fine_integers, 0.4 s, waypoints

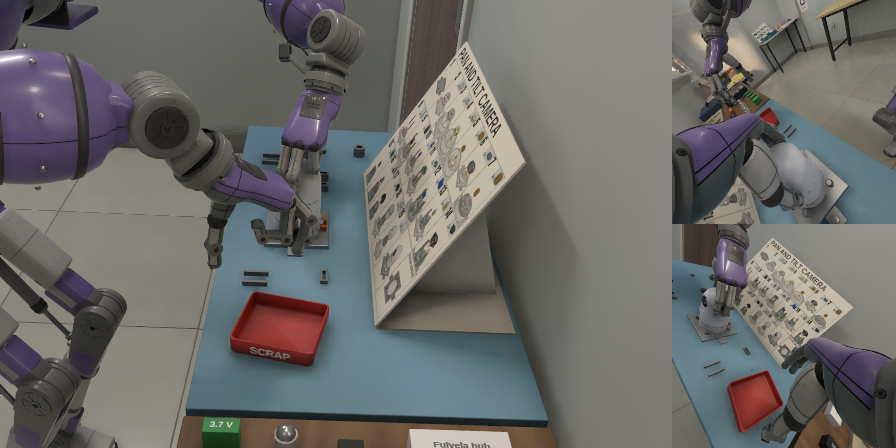R 539 -242 152, 0 0 -100, 82 57 0, 84, tips 16 -3 124, 24 96 125, 6 96 125, -10 40 66. L 531 30 95, -2 1 -100, 12 99 1, 63, tips 16 -8 124, 24 -85 125, 6 -86 125, -10 -43 55. Base. Camera 721 -887 633, -11 83 -55, 98 17 6
53922,-24173,15211,-14482,-27846,-2,8359,1552,-268,12420,2407,9596,12532,642,9587,12484,-976,4043,6574,53097,3029,9534,-1858,-31119,-196,6299,1584,-763,12442,2444,-8522,12516,639,-8601,12511,-1000,-4285,5544,0,0,0

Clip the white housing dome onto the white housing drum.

53966,-24177,15181,-14481,-27842,1,8393,1554,-335,12423,2404,9610,12530,646,9601,12485,-979,4064,6562,53155,3102,8247,-1844,-31118,-246,4791,1748,-3992,11936,2286,-6895,12427,593,-7073,12222,-998,-4289,5537,1,-1,0
